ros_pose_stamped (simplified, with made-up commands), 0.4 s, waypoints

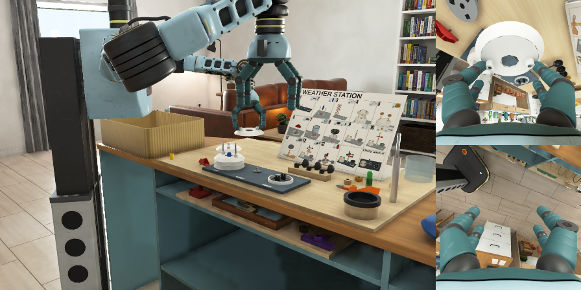R 373 -385 1188, -1 0 -100, 83 -56 -1, 91, tips 18 -53 131, 19 53 131, -19 54 131, -19 -54 131. L 473 239 1018, -5 -43 -90, 99 -13 1, 71, tips 18 46 131, 19 -42 131, -19 -53 131, -19 53 131. Base. Camera 153 -1169 1292, 14 96 -23, 99 -15 -2
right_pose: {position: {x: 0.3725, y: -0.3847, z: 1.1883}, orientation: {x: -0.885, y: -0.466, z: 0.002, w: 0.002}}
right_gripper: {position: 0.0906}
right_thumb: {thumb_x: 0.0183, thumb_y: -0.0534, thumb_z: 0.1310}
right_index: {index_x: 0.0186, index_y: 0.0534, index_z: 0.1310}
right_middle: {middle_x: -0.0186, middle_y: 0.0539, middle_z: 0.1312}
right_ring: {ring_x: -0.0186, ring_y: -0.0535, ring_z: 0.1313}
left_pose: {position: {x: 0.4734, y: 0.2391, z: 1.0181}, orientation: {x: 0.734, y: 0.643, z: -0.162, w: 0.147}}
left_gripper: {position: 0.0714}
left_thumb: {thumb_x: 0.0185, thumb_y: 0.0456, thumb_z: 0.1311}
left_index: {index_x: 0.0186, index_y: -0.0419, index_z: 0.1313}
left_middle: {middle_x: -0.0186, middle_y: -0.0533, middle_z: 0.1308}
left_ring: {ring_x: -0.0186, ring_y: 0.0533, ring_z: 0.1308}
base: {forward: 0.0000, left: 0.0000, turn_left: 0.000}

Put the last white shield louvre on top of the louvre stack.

right_pose: {position: {x: 0.3723, y: -0.3852, z: 1.1883}, orientation: {x: -0.885, y: -0.466, z: 0.002, w: 0.002}}
right_gripper: {position: 0.0909}
right_index: {index_x: 0.0186, index_y: 0.0537, index_z: 0.1309}
right_middle: {middle_x: -0.0186, middle_y: 0.0537, middle_z: 0.1312}
right_ring: {ring_x: -0.0186, ring_y: -0.0533, ring_z: 0.1313}
left_pose: {position: {x: 0.3809, y: 0.1611, z: 1.0221}, orientation: {x: 0.921, y: 0.320, z: -0.211, w: 0.076}}
left_gripper: {position: 0.0564}
left_thumb: {thumb_x: 0.0185, thumb_y: 0.0364, thumb_z: 0.1315}
left_index: {index_x: 0.0186, index_y: -0.0258, index_z: 0.1301}
left_middle: {middle_x: -0.0186, middle_y: -0.0531, middle_z: 0.1307}
left_ring: {ring_x: -0.0186, ring_y: 0.0530, ring_z: 0.1307}
